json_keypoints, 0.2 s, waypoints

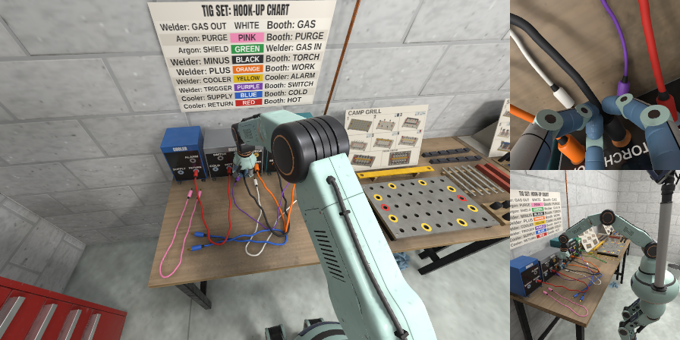R 615 166 72, 13 2 -99, 84 52 12, 2, tips 0 -3 146, 14 9 146, -6 3 142. Base. Head -8 46. Camera 52 199 685, 69 -10 -72, -14 -99 0
{"arm": {"points": [599.6, 163.6, 190.8, 606.4, 160.0, 70.5, 624.6, 171.2, 73.2], "thumb": [0.0, -3.3, 146.1], "index": [13.5, 8.9, 146.5], "middle": [-6.2, 3.0, 141.6]}, "base": [0.0, 0.0, 0.000], "head": [-0.138, 0.803]}

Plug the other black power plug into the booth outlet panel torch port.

{"arm": {"points": [603.8, 164.2, 190.9, 601.5, 154.8, 69.3, 638.6, 177.7, 74.8], "thumb": [0.0, 21.6, 128.2], "index": [-18.0, -10.8, 120.7], "middle": [15.3, -8.6, 124.1]}, "base": [0.1, 0.1, 0.000]}
